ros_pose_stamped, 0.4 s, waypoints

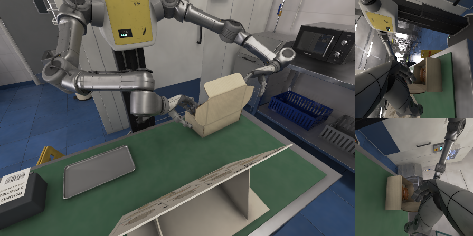R 672 39 1008, 36 60 -71, -73 65 18, 64, tips 12 11 134, 25 91 136, 7 91 135, -11 92 131. L 648 416 1009, 44 -54 -71, 64 75 -17, 64, tips 12 -11 134, 24 -91 135, 7 -91 135, -11 -92 131. Base. Camera 1109 -247 1420, -70 36 -62, 47 88 -2
right_pose: {position: {x: 0.6724, y: 0.0388, z: 1.0081}, orientation: {x: -0.348, y: 0.858, z: 0.227, w: 0.303}}
right_gripper: {position: 0.0637}
right_thumb: {thumb_x: 0.0120, thumb_y: 0.0107, thumb_z: 0.1341}
right_index: {index_x: 0.0250, index_y: 0.0905, index_z: 0.1356}
right_middle: {middle_x: 0.0068, middle_y: 0.0906, middle_z: 0.1351}
right_ring: {ring_x: -0.0113, ring_y: 0.0916, ring_z: 0.1311}
left_pose: {position: {x: 0.6480, y: 0.4158, z: 1.0086}, orientation: {x: 0.291, y: 0.878, z: -0.202, w: 0.320}}
left_gripper: {position: 0.0637}
left_thumb: {thumb_x: 0.0121, thumb_y: -0.0108, thumb_z: 0.1339}
left_index: {index_x: 0.0244, index_y: -0.0909, index_z: 0.1354}
left_middle: {middle_x: 0.0067, middle_y: -0.0906, middle_z: 0.1353}
left_ring: {ring_x: -0.0111, ring_y: -0.0917, ring_z: 0.1315}
base: {forward: 0.0000, left: 0.0000, turn_left: 0.000}

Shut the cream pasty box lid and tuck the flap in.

right_pose: {position: {x: 0.6686, y: 0.0826, z: 1.0085}, orientation: {x: -0.331, y: 0.865, z: 0.232, w: 0.298}}
right_gripper: {position: 0.0638}
right_thumb: {thumb_x: 0.0122, thumb_y: 0.0112, thumb_z: 0.1341}
right_index: {index_x: 0.0250, index_y: 0.0903, index_z: 0.1356}
right_middle: {middle_x: 0.0068, middle_y: 0.0904, middle_z: 0.1352}
right_ring: {ring_x: -0.0113, ring_y: 0.0913, ring_z: 0.1311}
left_pose: {position: {x: 0.6510, y: 0.3698, z: 1.0100}, orientation: {x: 0.278, y: 0.882, z: -0.206, w: 0.319}}
left_gripper: {position: 0.0643}
left_thumb: {thumb_x: 0.0116, thumb_y: -0.0110, thumb_z: 0.1339}
left_index: {index_x: 0.0245, index_y: -0.0911, index_z: 0.1354}
left_middle: {middle_x: 0.0067, middle_y: -0.0908, middle_z: 0.1353}
left_ring: {ring_x: -0.0111, ring_y: -0.0914, ring_z: 0.1315}
base: {forward: 0.0001, left: 0.0000, turn_left: 0.000}
